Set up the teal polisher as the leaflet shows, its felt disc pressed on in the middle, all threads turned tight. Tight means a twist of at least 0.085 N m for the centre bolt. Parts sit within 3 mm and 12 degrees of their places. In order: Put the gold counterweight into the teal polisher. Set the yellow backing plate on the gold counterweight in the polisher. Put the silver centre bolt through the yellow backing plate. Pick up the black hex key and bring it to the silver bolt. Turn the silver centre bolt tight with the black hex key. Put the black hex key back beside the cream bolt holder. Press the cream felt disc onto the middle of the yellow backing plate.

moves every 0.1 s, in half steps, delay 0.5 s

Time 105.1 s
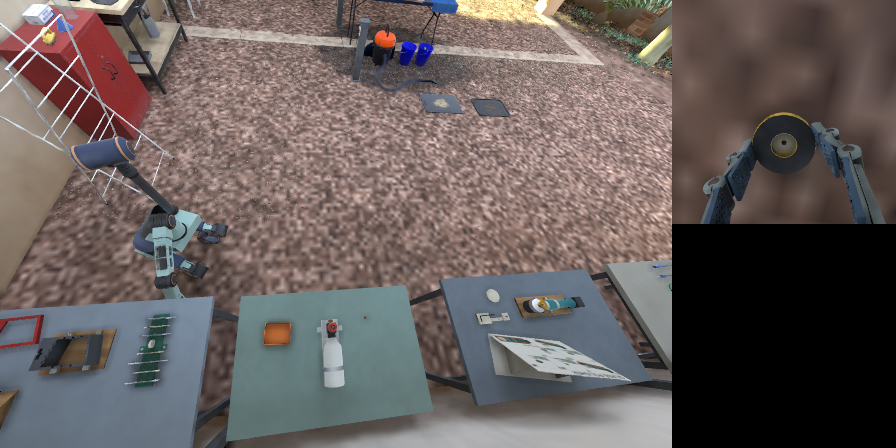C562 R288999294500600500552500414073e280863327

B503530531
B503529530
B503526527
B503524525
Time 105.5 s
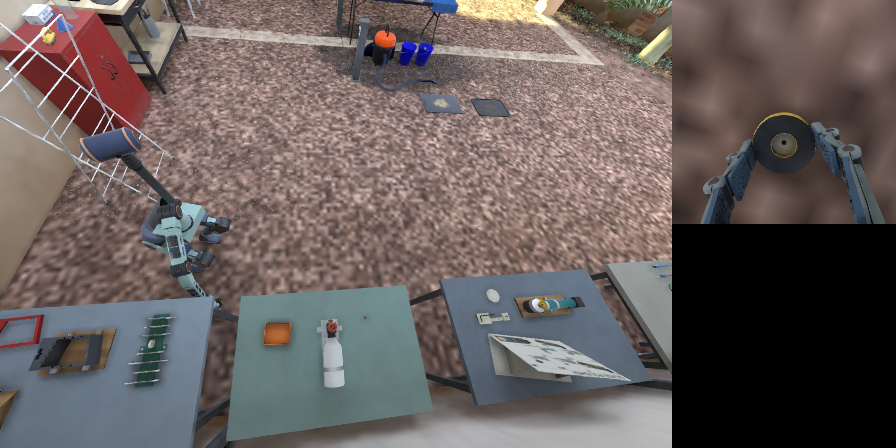C562 R306999314500600500561500421073e295863346

B502522522
B502520521
B502517518
B502515516
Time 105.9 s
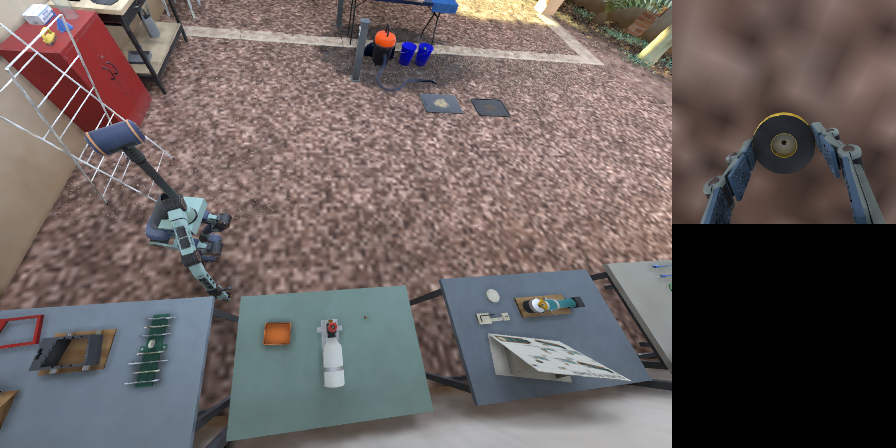C562 R320999331500600500568500427073e306863363

B502513513
B501509510
B501506507
B500504504
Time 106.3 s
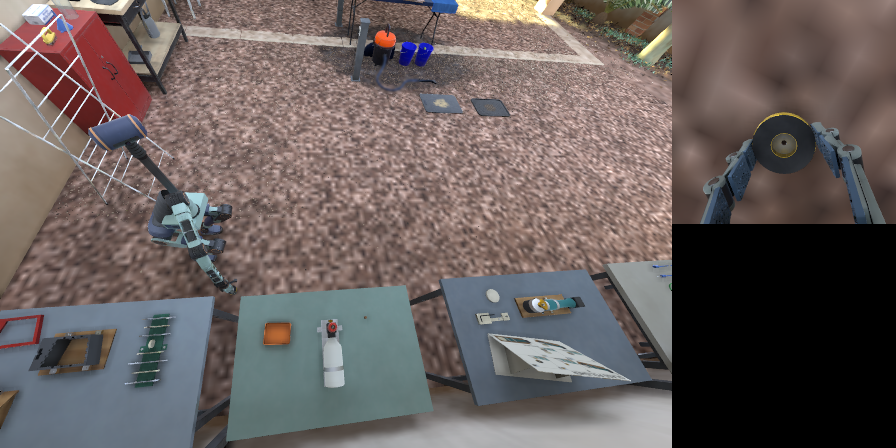C562 R328999345500600500573500432073e312863376

hold
hold
hold
R500498500
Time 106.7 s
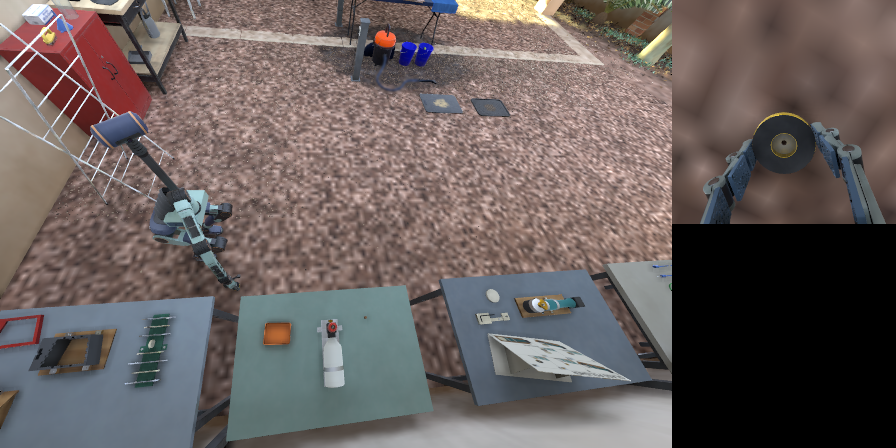C562 R332999352500600500576500435073e316863383

R500492500e500492500
R500484500e500484500
R500478500e500478500
R500472500e500474500
R500466500e501466502
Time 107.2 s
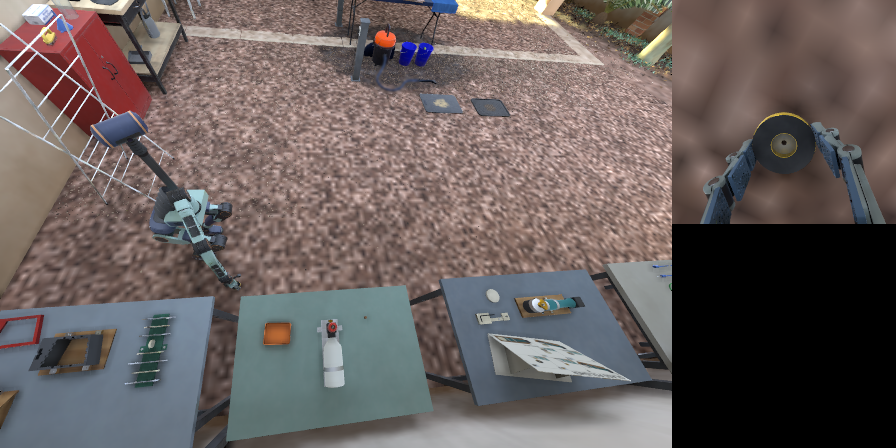C562 R333999353500600500576500435073e316863385

R500460500e500460500
R500454500e501452497
R500450500e503448496
R500452500e502452499
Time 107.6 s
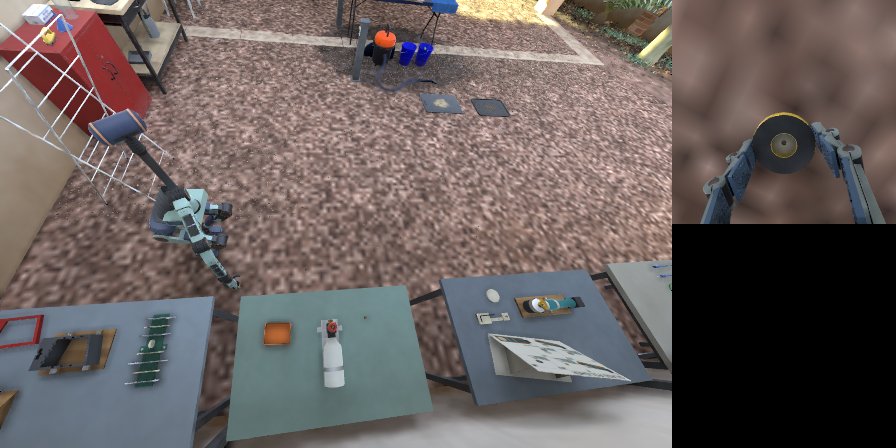C562 R333999353500600500576500435073e316860385

R500456500e500458500
R500458500e500458500
R500458500e500458500
R500458500e500458500
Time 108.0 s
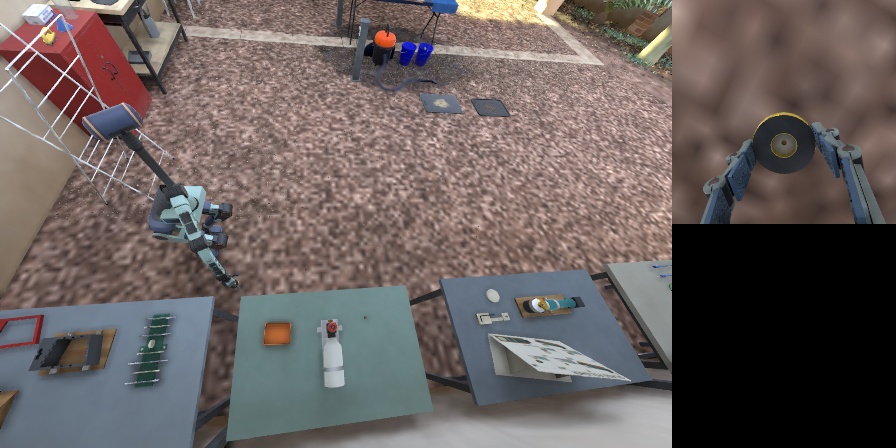C562 R333999353500600500576500435073e317851384

R500458500e500458500
R500460500e500460500
R500464500e500464500
R499464503e500464500
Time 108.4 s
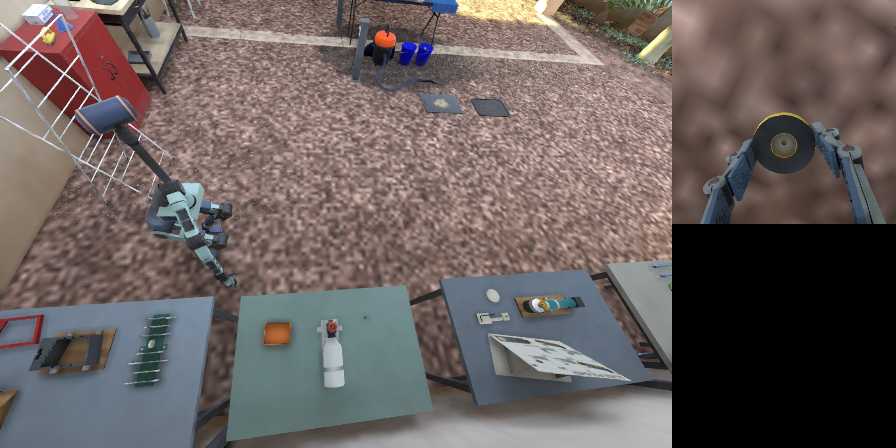C562 R333990353500600500576500435073e317841384

R500462500e500462500
R500460500e500460500
R500462500e500462500
R500460500e500460500
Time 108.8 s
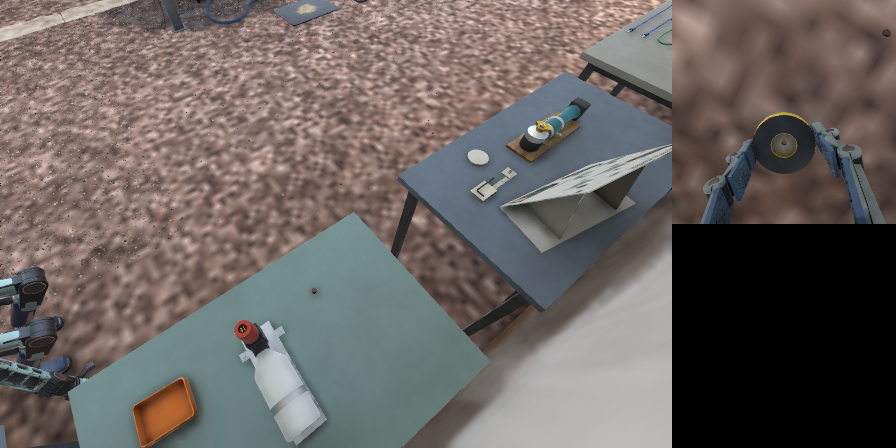C558 R230876268500600500598500482073e200726287

R500460500e500460500
R500462500e500462500
R500464500e498466500
R500460500e500462500
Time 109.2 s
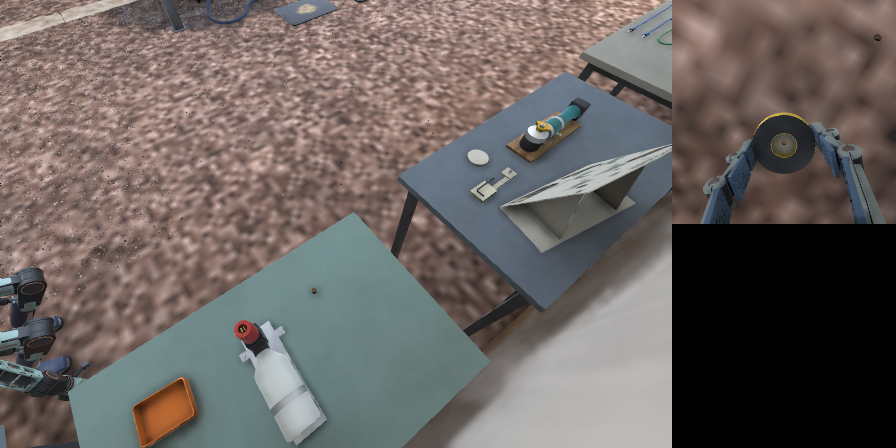C558 R230867268500600500598500482073e200718287

R500460500e500460500
R500460500e500460500
R500458500e500458500
R500458500e500458500
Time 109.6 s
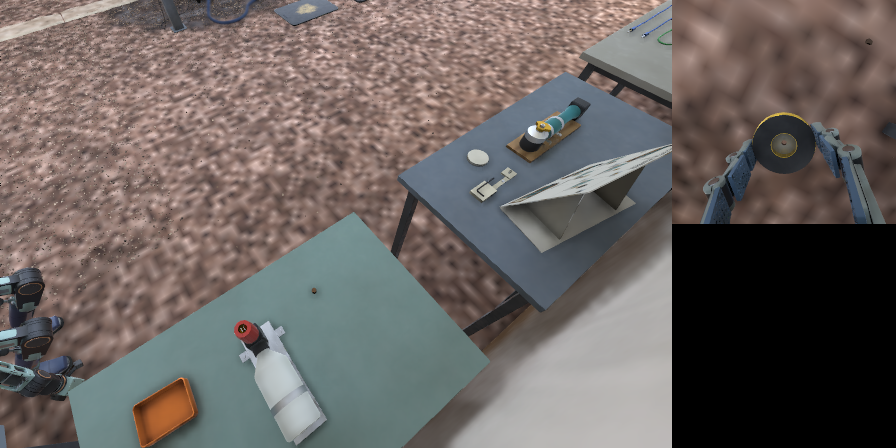C558 R230859268500600500598500482073e200709287

R500458500e500458500
R500460500e500460500
R500458500e500460500
R500458500e500458500
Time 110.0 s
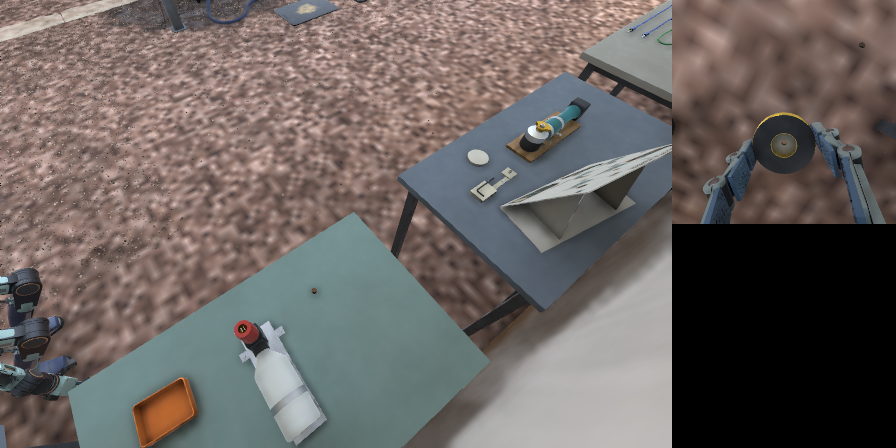C558 R230850268500600500598500482073e200701287

R500458500e500458500
R500462500e500462500
R500462500e500462500
R500462500e500462500
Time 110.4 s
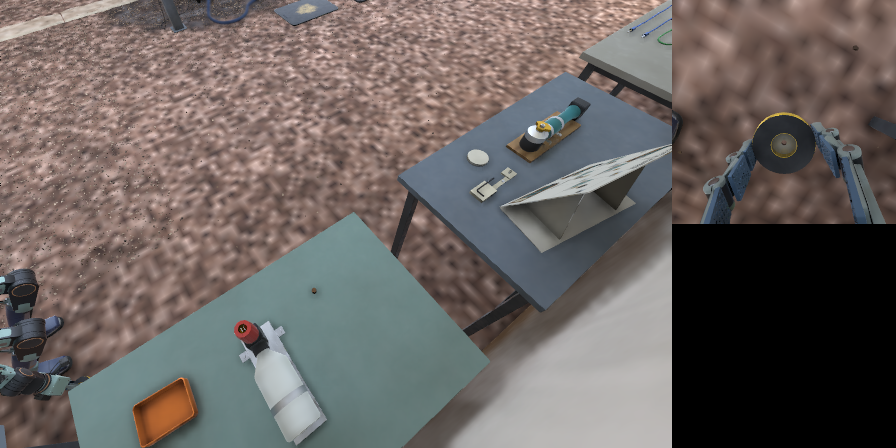C558 R230841268500600500598500482073e200692287

R500460500e500460500
R500462500e500462502
R500460500e500460500
R500460500e500460500
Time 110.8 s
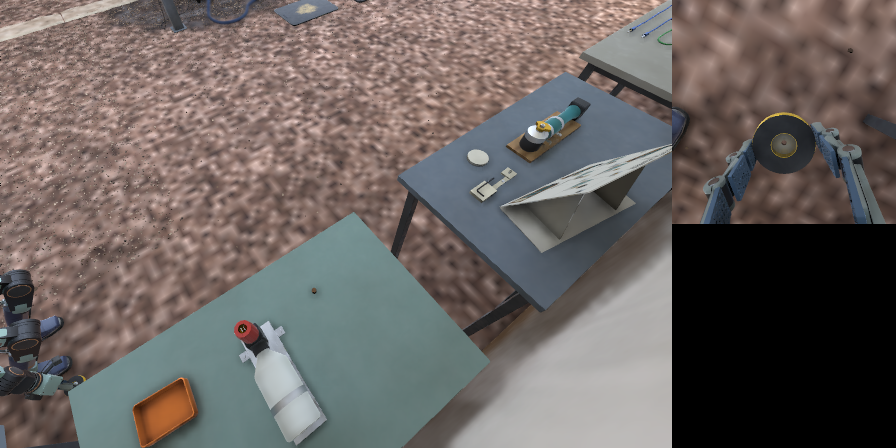C558 R230832268500600500598500482073e200683287

R500462500e500462500
R500464500e500464500
R500468500e498470502
R500476500e496478504
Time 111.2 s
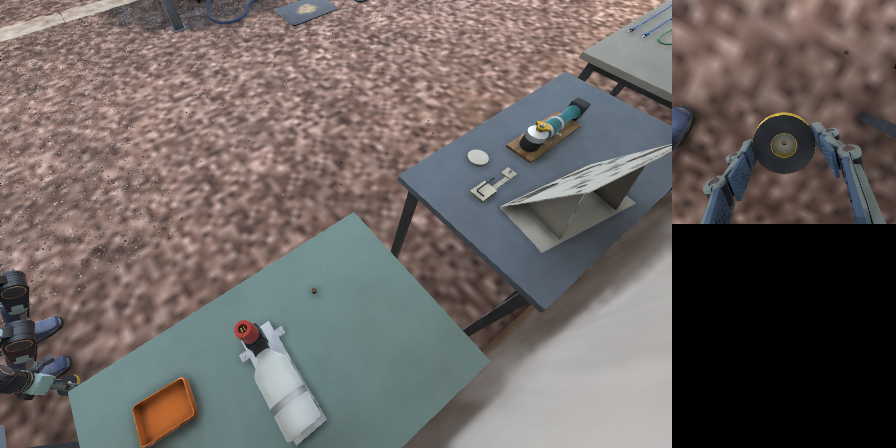C558 R230824268500600500598500482073e200675287

R500484500e496486502
R500490500
hold
hold
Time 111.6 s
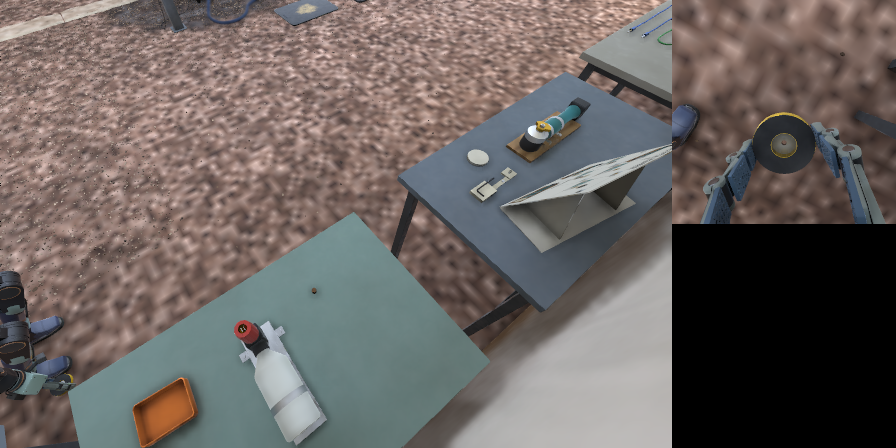C558 R230816268500600500598500482073e200666287

hold
hold
B502500500
B505500500
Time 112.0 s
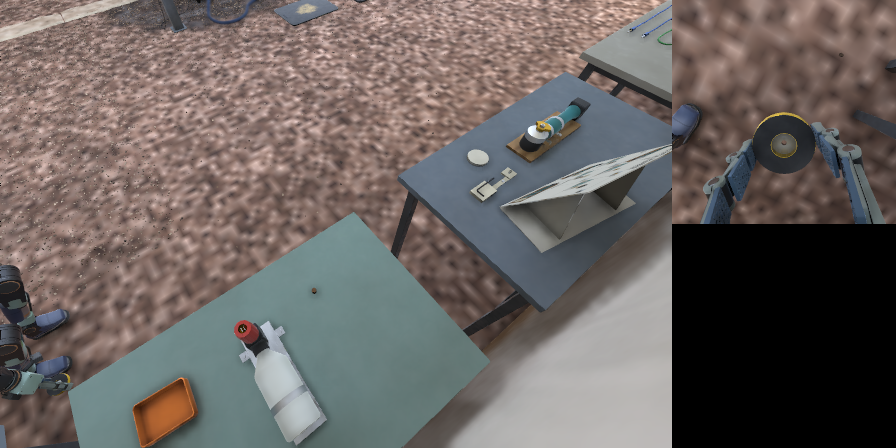C558 R230813268500600500598500482073e199663287

B510501501
B515501501
B520500500
B524500500
B529501501
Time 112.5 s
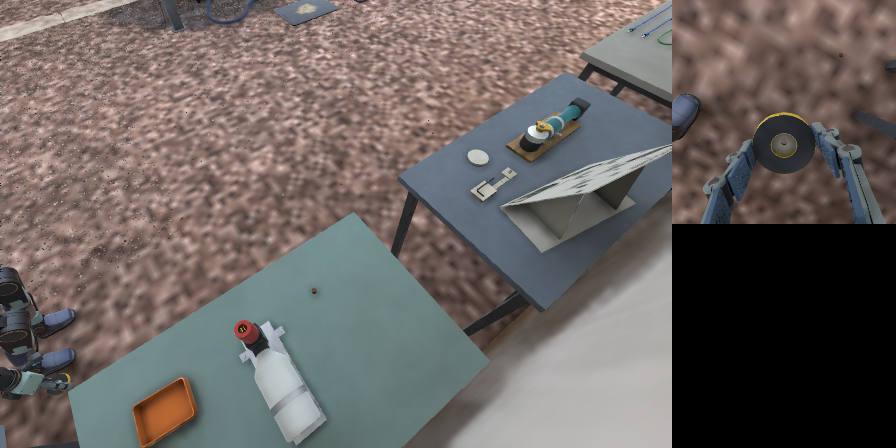C558 R230813268500600500598500482073e200663287

B533501501
B536501501
B541501501
B545501501
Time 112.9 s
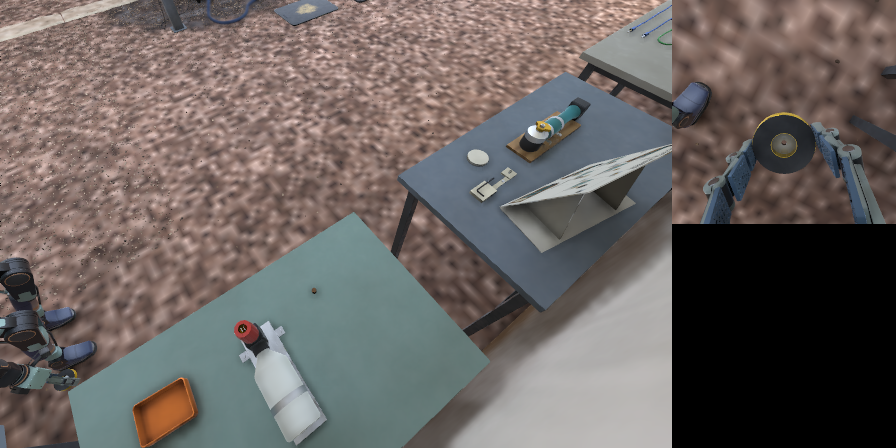C558 R236813273500600500598500482073e205663291

B548501501
B551501501
B555502502
B558502502
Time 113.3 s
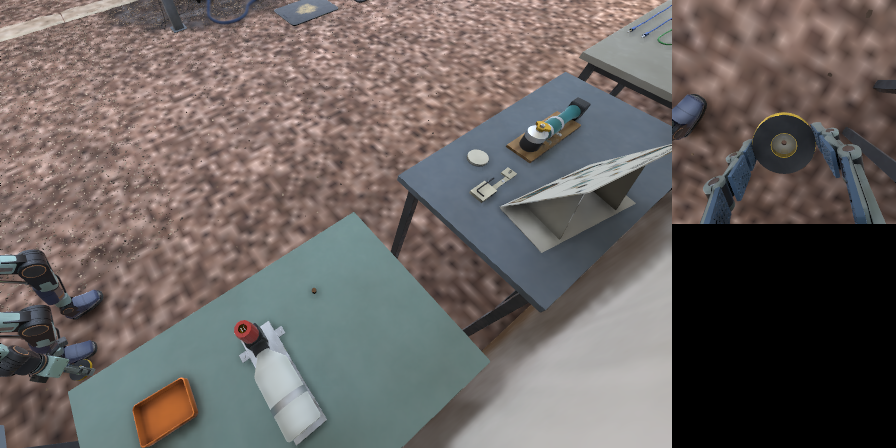C558 R248813282500600500598500482073e216663299

B562502501
B563501501
B566501502
B567502502
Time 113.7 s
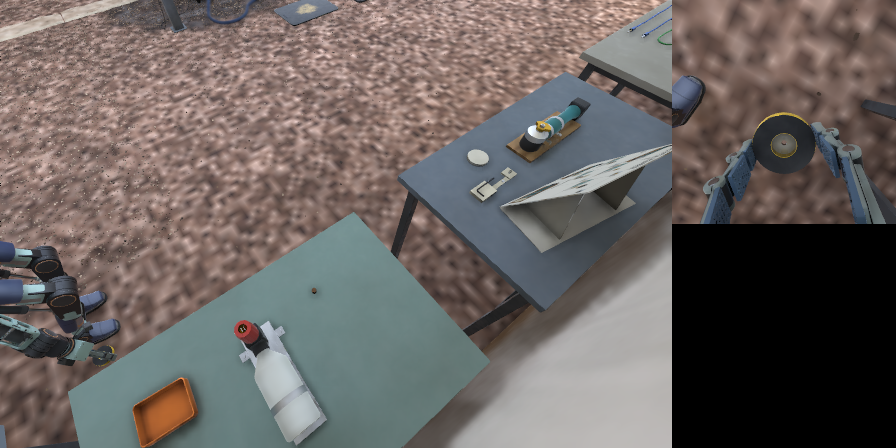C558 R265813295500600500599500483073e233663312

B569502502
B572502502
B573502502
B573502501
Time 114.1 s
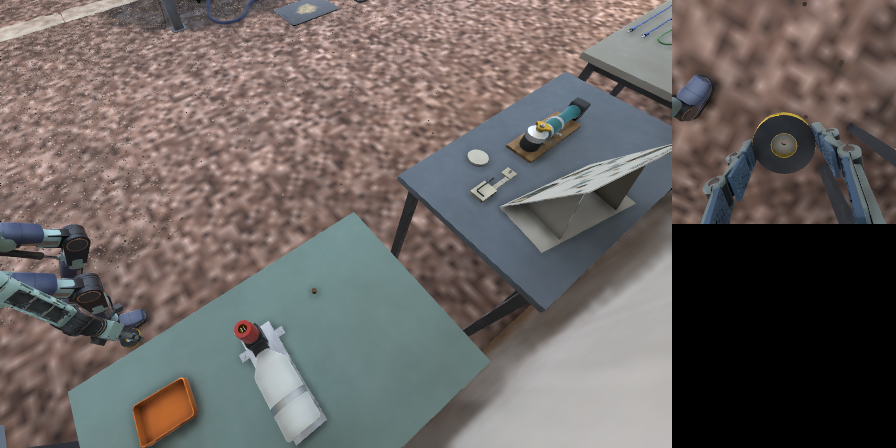C558 R288813312500600500599500483073e254663328

B574502501
B576502502
B575502502
B576502502
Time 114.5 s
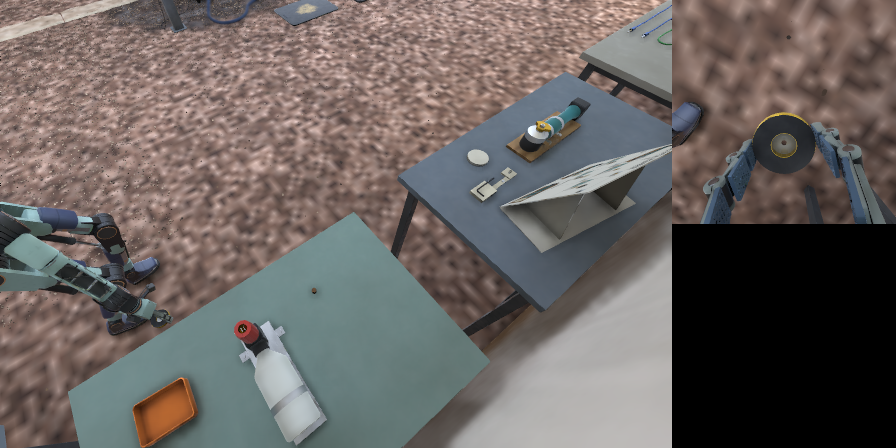C558 R312813331500600500599500484073e279663347

B574501502
B574501502
B573502502
B571502502
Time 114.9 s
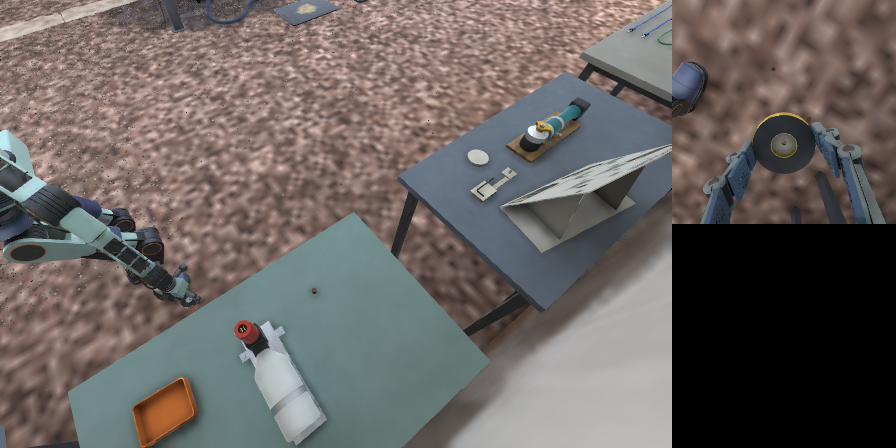C558 R338813351500600500599500484073e304663367

B569502502
B568502502
B568502501
B564502501
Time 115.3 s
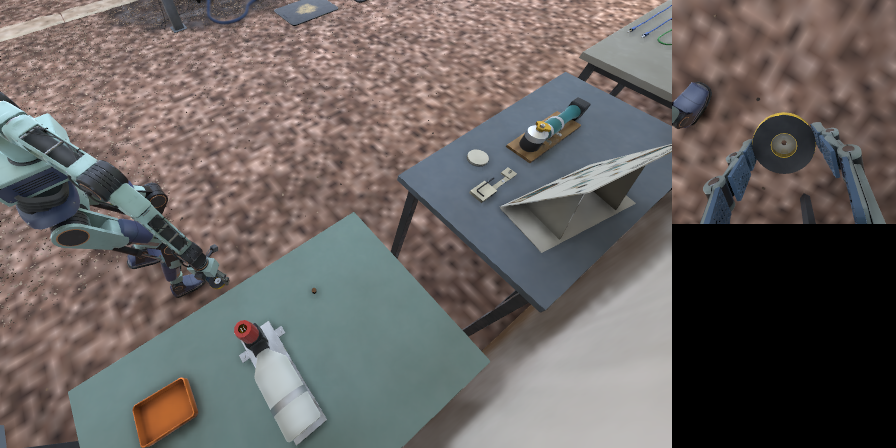C558 R365813372500600500599500485073e331663388

B560501502
B559501502
B557501501
B552502501
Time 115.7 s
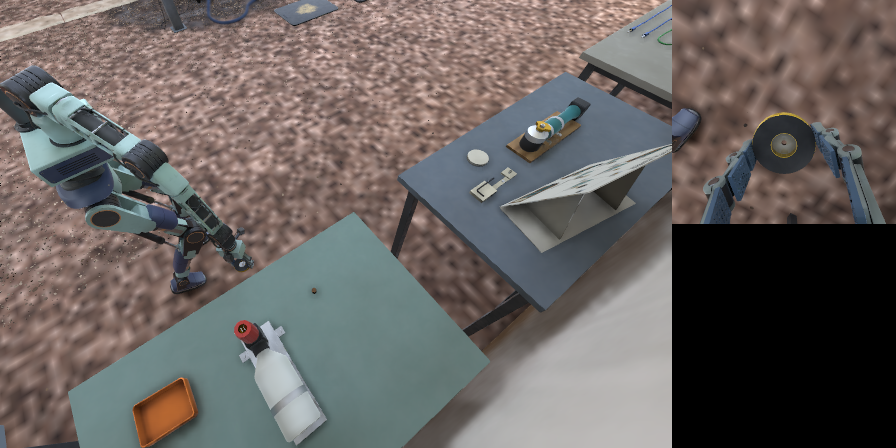C558 R389813391500600500599500486073e355663407

B548502501
B546501501
B543501501
B538501501
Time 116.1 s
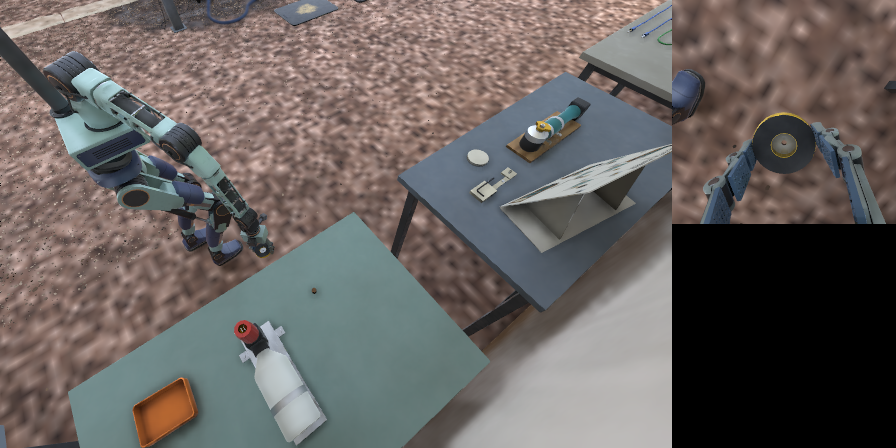C558 R410813408500600500599500486073e377663424

B534501501
B529500501
B525500501
B520501501
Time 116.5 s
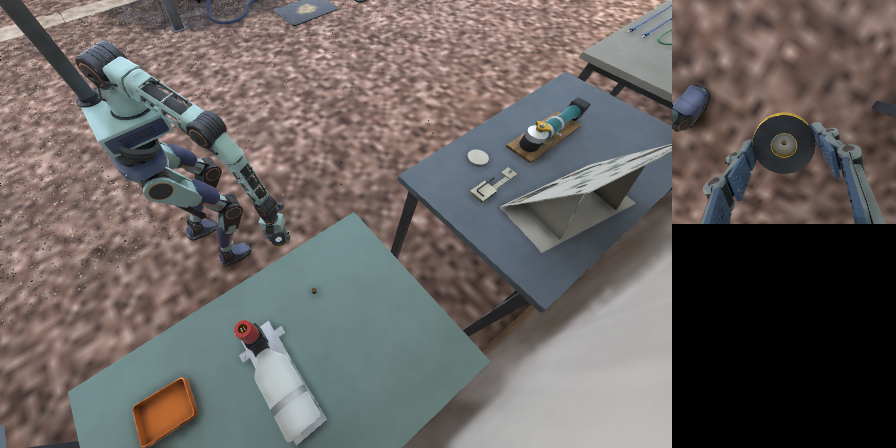C558 R426813422500600500599500486073e394663438

B516501500
B512500500
B507500500
hold
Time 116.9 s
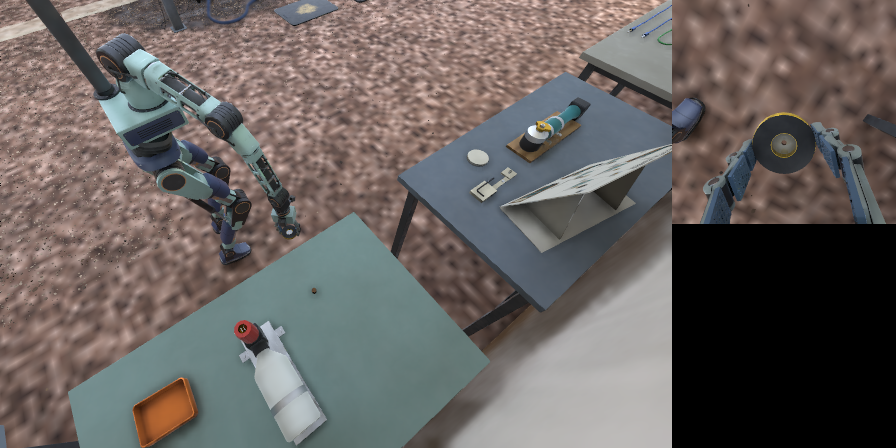C558 R438813431500600500599500487073e406663448

B503500500
B507500500
B512500500
B516500500
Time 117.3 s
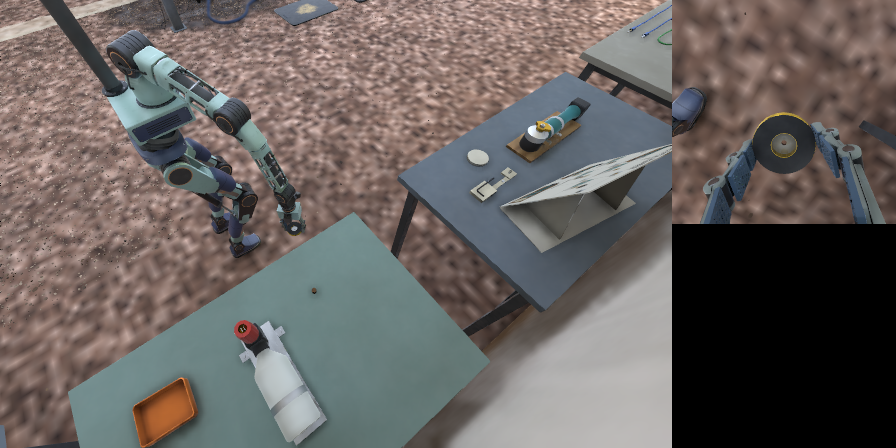C558 R443813435500600500599500487073e411663453

B521500500
B525500500
B529500500
B533500500
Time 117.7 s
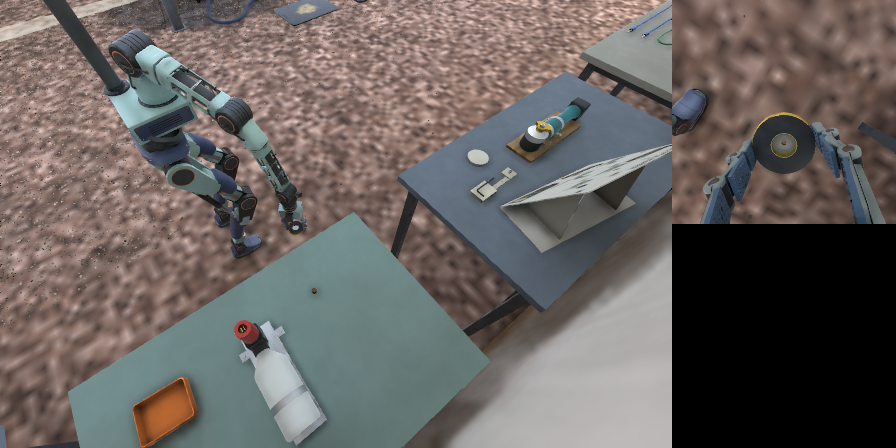C558 R444813436500600500599500487073e413663454

B538500500
B542500500
B545500500
B549500500
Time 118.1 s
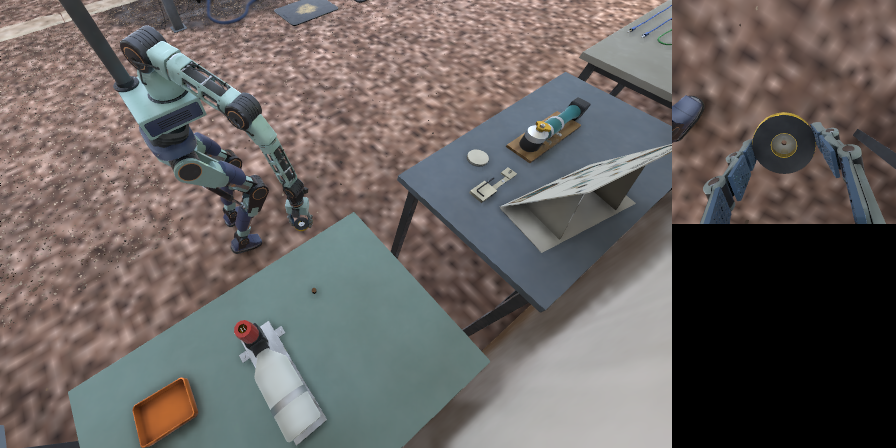C558 R452813442500600500599500487073e420663459

B553500500
B556500500
B560500500
B563500500
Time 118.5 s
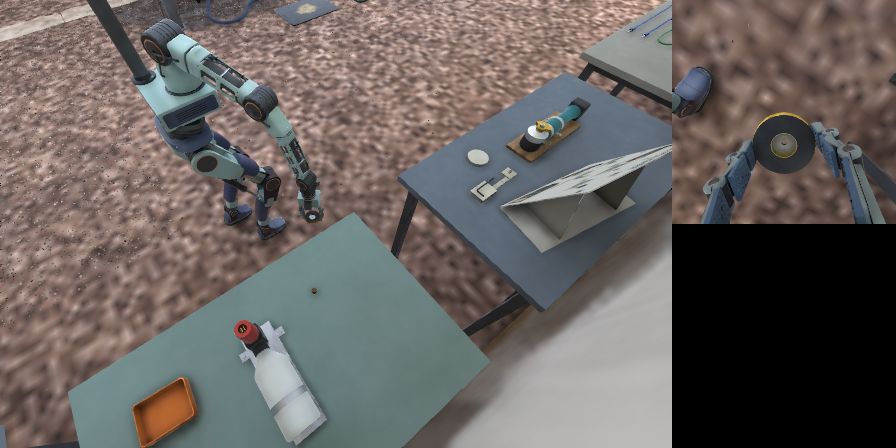C558 R465813453500600500599500487073e432663469

B563500500
B567500500
B569500500
B571500500
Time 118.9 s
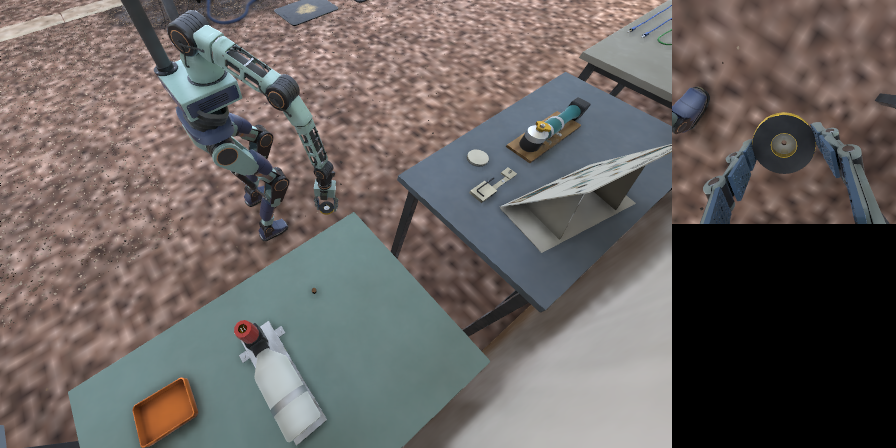C558 R484813467500600500599500487073e450663482

B572500500
B573500500
B574500500
B575500500
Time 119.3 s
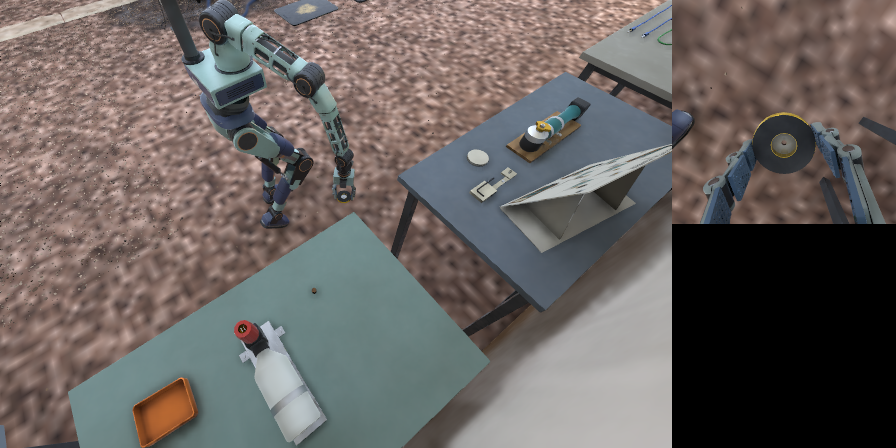C558 R506813484500600500599500487073e472663499

B576500500
B575500500
B574500500
B575500500
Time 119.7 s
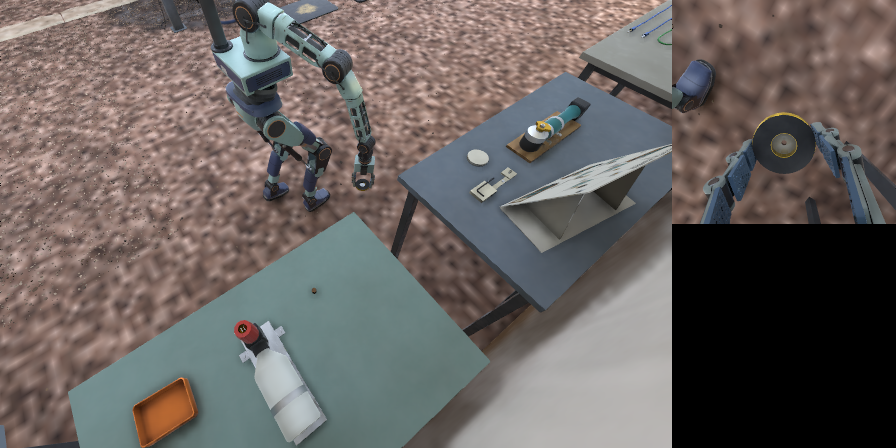C558 R531813503500600500599500487073e497663518

B575500500
B573500500
B571500500
B570500500
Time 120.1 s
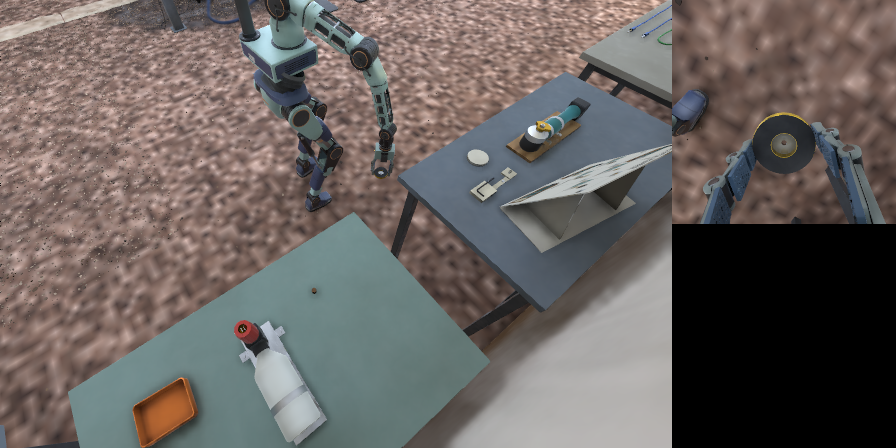C558 R557813523500600500599500487073e523663538

B570500500
B567500500
B564500500
B561500500
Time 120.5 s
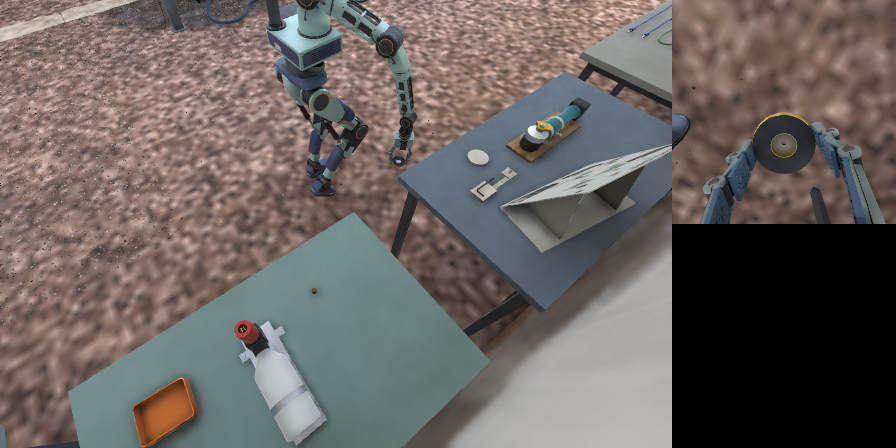C558 R583813543500600500599500487073e549663558

B559500500
B556500500
B552500500
B550500500
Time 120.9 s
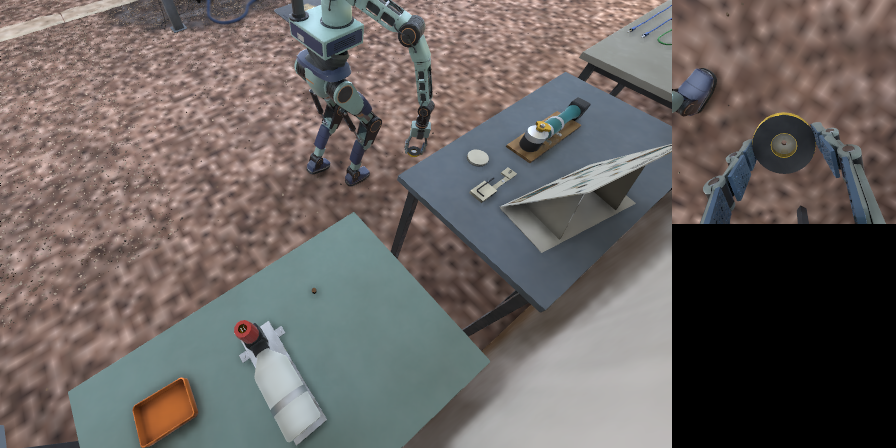C558 R607813561500600500599500487073e573663577

B546500500
B542500500
B538500500
B535500500
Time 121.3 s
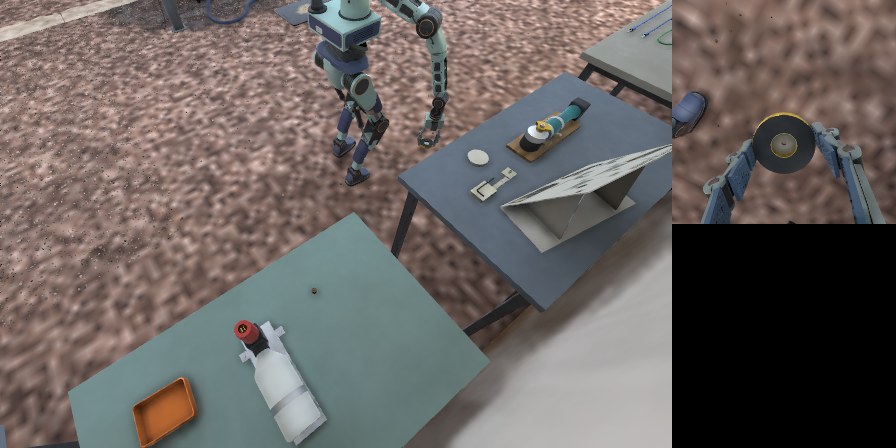C558 R627813576500600500599500487073e593663592

B530500500
B525500500
B521500500
B517500500
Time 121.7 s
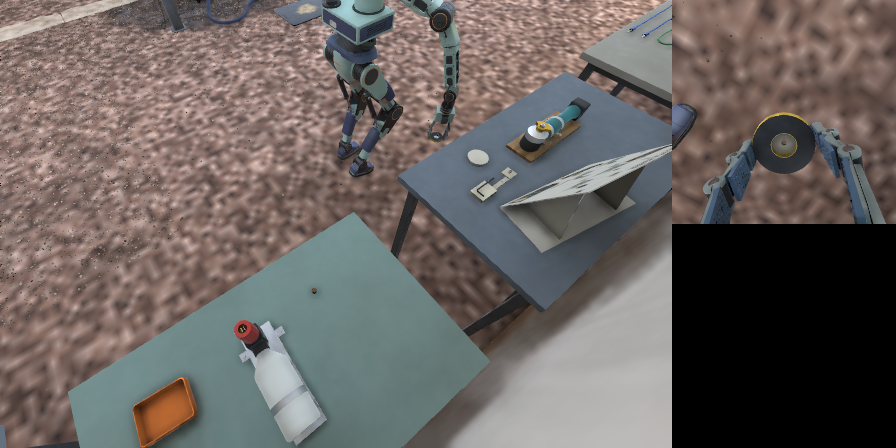C558 R642813588500600500599500487073e609663605

B512500500
B507501500
hold
B502500497
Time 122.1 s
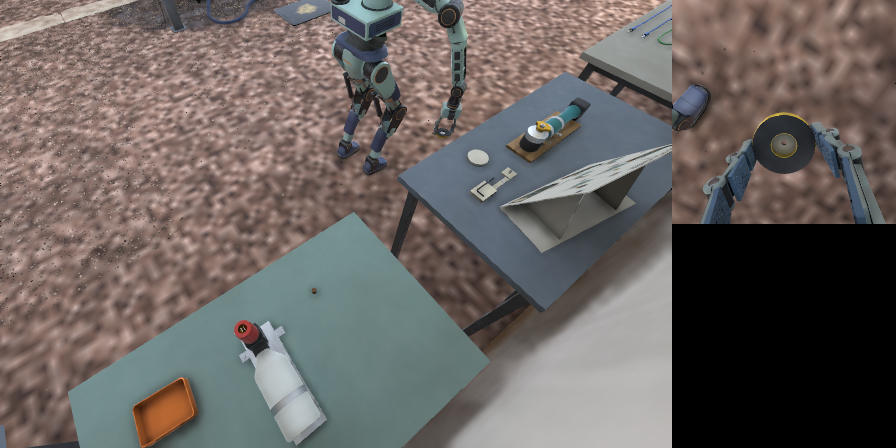C558 R652813596500600500599500487073e620663613

B503499491
B506500483
B508500476
B511500470
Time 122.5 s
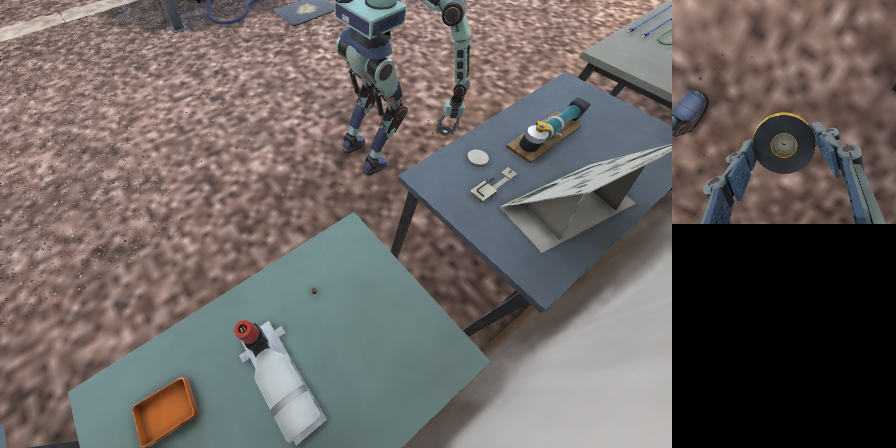C558 R656813599500600500599500487073e624663616

B513499463
B515499458
B517499451
B518499446
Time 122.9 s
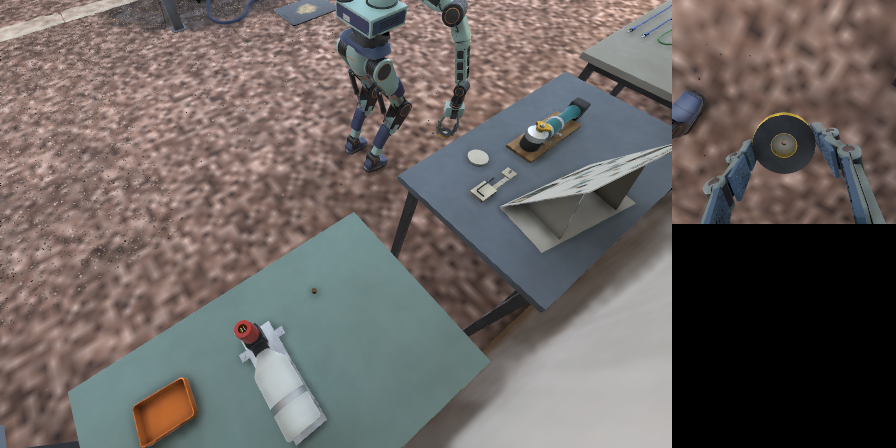C558 R655813596500600500599500483073e625663615

B520499440
B522499435
B524499431
B525498427
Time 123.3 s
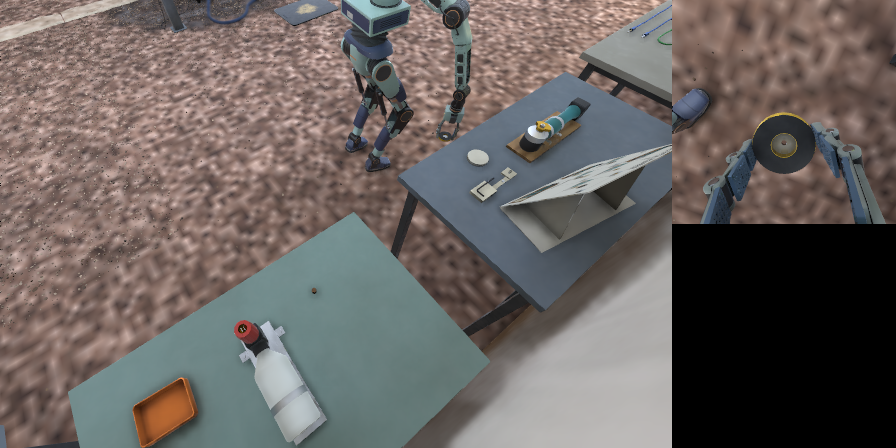C558 R653813586500600500596500472073e625663609

B526498424
B527498421
B528498419
B528497417
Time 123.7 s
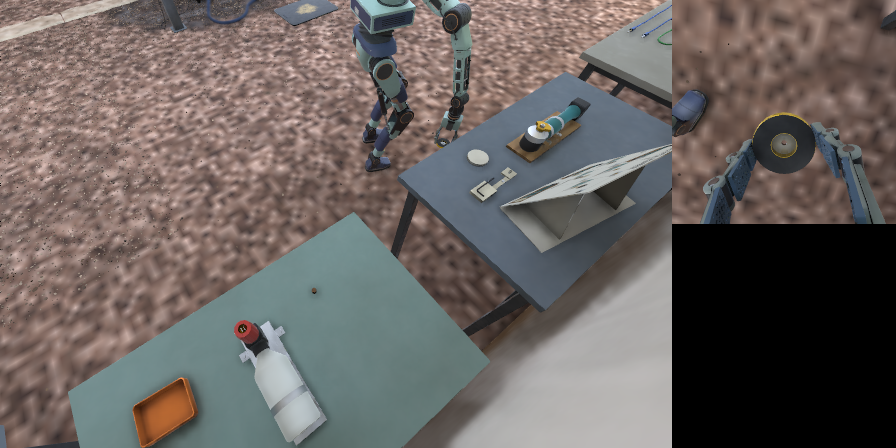C558 R647813572500600500589500455073e624663600

B528497417
B528497415
B528498416
B528498417
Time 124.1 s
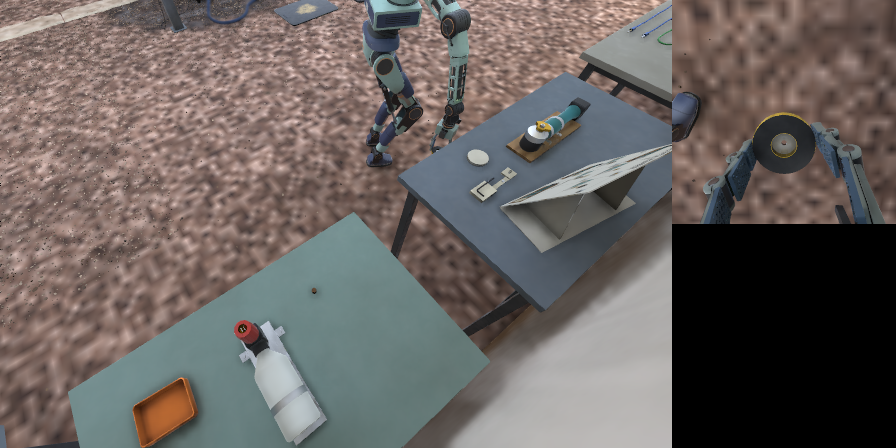C558 R636813556500600500576500435073e620663589

B529498417
B528498419
B527498421
B526498423
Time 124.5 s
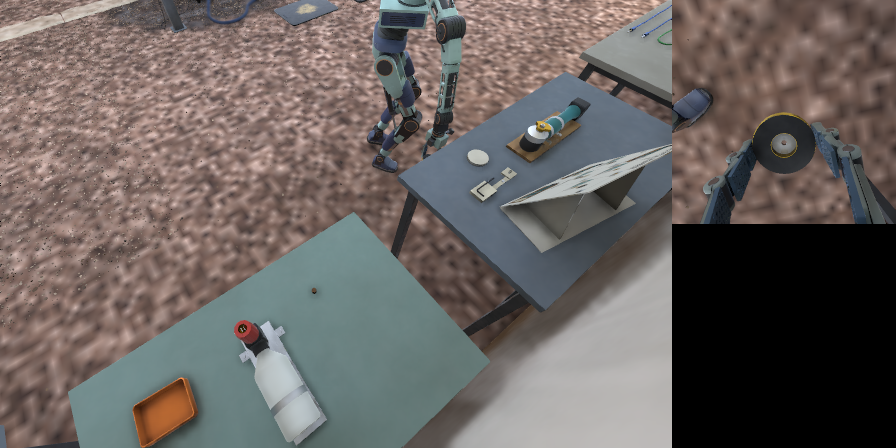C558 R620813541500600500557500418073e613663577

B524498428
B523498432
B522499435
B521499440
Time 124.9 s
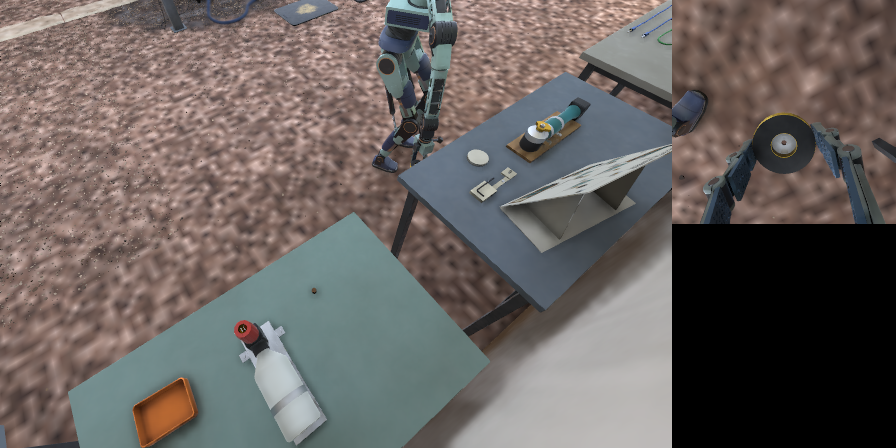C558 R601813532500600500535500406073e603663568

B519499446
B516499452
B514499457
B513499463
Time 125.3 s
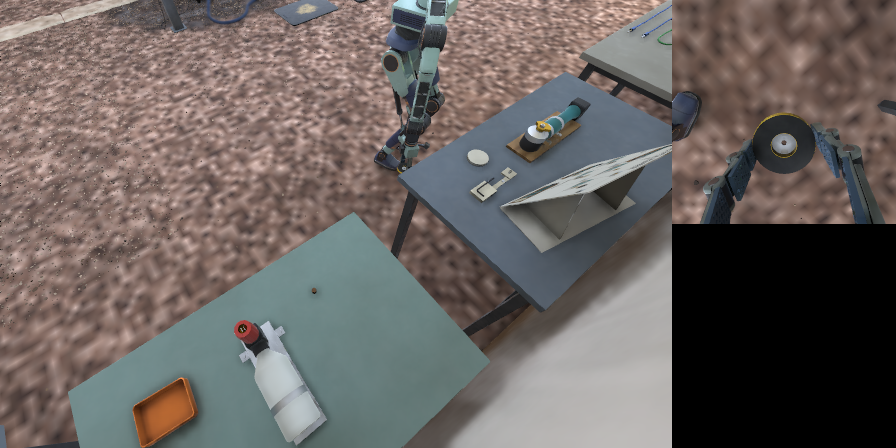C558 R583813527500600500514500401073e593663563

B511500469
B508500475
B506500482
B503500490
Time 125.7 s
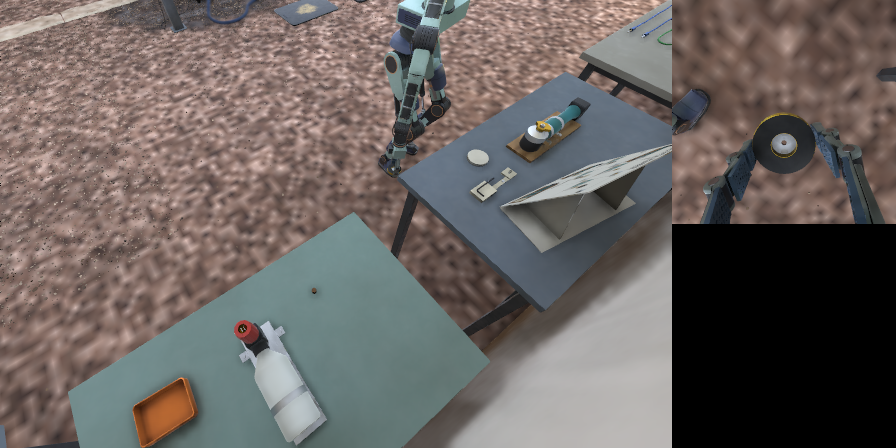C558 R570813527500600500498500400073e584663560

hold
hold
hold
R502494500
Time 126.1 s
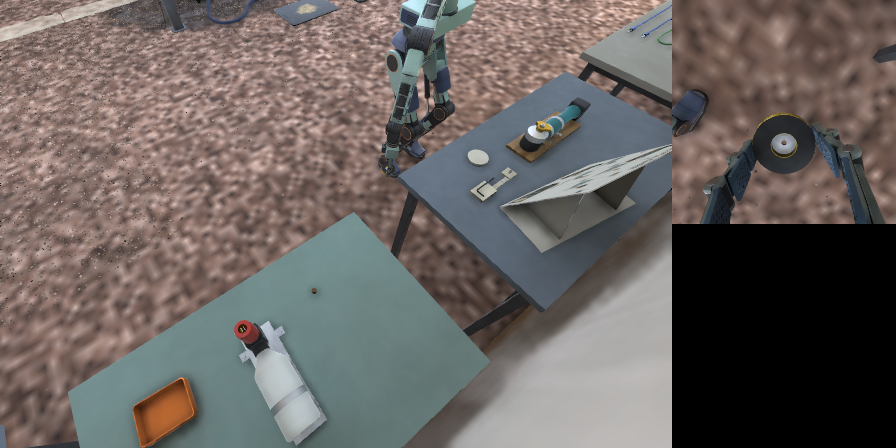C558 R562813527500600500489500401073e579663559

R506464502
R516432505500498500500
R541412513500494500500
R566408525502492500500
